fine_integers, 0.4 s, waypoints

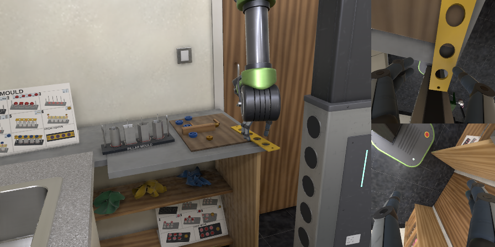R 178 -160 904, 26 16 -95, 72 62 31, 126, tips 0 -75 146, 12 74 147, -12 74 147. L 282 115 910, -1 5 -100, 22 -97 -5, 77, tips 0 48 146, 12 -46 147, -12 -46 147. Base. Camera -814 583 1384, 93 -14 -33, -17 -98 -6
17838,-15974,90428,12406,26684,3886,12610,0,-7489,14557,1152,7370,14671,-1151,7370,14671,28247,11549,91036,-30727,-3481,143,7733,0,4822,14595,1151,-4610,14677,-1152,-4633,14690,0,0,0

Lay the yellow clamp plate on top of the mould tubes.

17869,-15985,90415,12413,26696,3879,12610,0,-7483,14560,1151,7360,14675,-1152,7360,14675,31205,9463,90913,-31266,-2967,72,6981,0,4421,14585,1151,-4270,14676,-1151,-4274,14691,4,-4,1
